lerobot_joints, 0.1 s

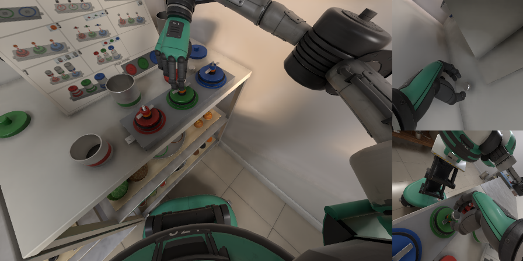R joints 102 14 -79 61 124 -111 -103, 499 -21 93, -7 3 -100, -94 34 8, 32, tips 15 23 124, 24 70 126, 6 70 125, -10 40 66, -21 39 59. L joints 99 54 -78 42 110 -65 -68, 684 481 49, 16 14 -98, -70 72 -1, 38, tips 15 -20 124, 23 -73 125, 6 -73 125, -10 -40 66, -22 -39 60. Torso joints 153. Base. Camera 181 -11 353, 49 -10 -87, -14 -99 4
{"right_j1.pos": 102.5, "right_j2.pos": 14.2, "right_j3.pos": -79.3, "right_j4.pos": 61.4, "right_j5.pos": 124.3, "right_j6.pos": -111.3, "right_j7.pos": -102.5, "right_grip.pos": 33, "right_thumb_x.pos": 14.9, "right_thumb_y.pos": 23.2, "right_thumb_z.pos": 124.0, "right_index_x.pos": 23.8, "right_index_y.pos": 70.1, "right_index_z.pos": 125.6, "right_middle_x.pos": 6.5, "right_middle_y.pos": 69.9, "right_middle_z.pos": 125.1, "right_ring_x.pos": -10.0, "right_ring_y.pos": 40.3, "right_ring_z.pos": 66.1, "right_little_x.pos": -21.5, "right_little_y.pos": 39.3, "right_little_z.pos": 59.4, "left_j1.pos": 99.3, "left_j2.pos": 53.6, "left_j3.pos": -78.1, "left_j4.pos": 41.5, "left_j5.pos": 110.3, "left_j6.pos": -65.0, "left_j7.pos": -68.1, "left_grip.pos": 40, "left_thumb_x.pos": 15.1, "left_thumb_y.pos": -20.2, "left_thumb_z.pos": 124.3, "left_index_x.pos": 23.4, "left_index_y.pos": -73.5, "left_index_z.pos": 125.2, "left_middle_x.pos": 6.3, "left_middle_y.pos": -73.0, "left_middle_z.pos": 124.9, "left_ring_x.pos": -9.9, "left_ring_y.pos": -40.1, "left_ring_z.pos": 66.0, "left_little_x.pos": -21.7, "left_little_y.pos": -39.1, "left_little_z.pos": 59.7, "t1.pos": 152.8, "forward.pos": 0.0, "left.pos": 0.0, "turn_left.pos": 0.0}

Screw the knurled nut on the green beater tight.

{"right_j1.pos": 102.6, "right_j2.pos": 14.1, "right_j3.pos": -79.4, "right_j4.pos": 61.4, "right_j5.pos": 124.1, "right_j6.pos": -111.2, "right_j7.pos": -102.3, "right_grip.pos": 31, "right_thumb_x.pos": 15.0, "right_thumb_y.pos": 25.2, "right_thumb_z.pos": 124.0, "right_index_x.pos": 23.8, "right_index_y.pos": 67.0, "right_index_z.pos": 125.6, "right_middle_x.pos": 6.5, "right_middle_y.pos": 67.5, "right_middle_z.pos": 125.1, "right_ring_x.pos": -10.4, "right_ring_y.pos": 39.8, "right_ring_z.pos": 65.5, "right_little_x.pos": -21.2, "right_little_y.pos": 39.1, "right_little_z.pos": 59.4, "left_j1.pos": 99.3, "left_j2.pos": 53.6, "left_j3.pos": -78.1, "left_j4.pos": 41.5, "left_j5.pos": 110.3, "left_j6.pos": -65.1, "left_j7.pos": -68.1, "left_grip.pos": 40, "left_thumb_x.pos": 15.2, "left_thumb_y.pos": -20.4, "left_thumb_z.pos": 124.4, "left_index_x.pos": 23.3, "left_index_y.pos": -73.5, "left_index_z.pos": 125.2, "left_middle_x.pos": 6.2, "left_middle_y.pos": -73.6, "left_middle_z.pos": 125.1, "left_ring_x.pos": -9.3, "left_ring_y.pos": -40.2, "left_ring_z.pos": 66.1, "left_little_x.pos": -21.3, "left_little_y.pos": -38.4, "left_little_z.pos": 59.7, "t1.pos": 152.8, "forward.pos": 0.1, "left.pos": -0.1, "turn_left.pos": 0.0}
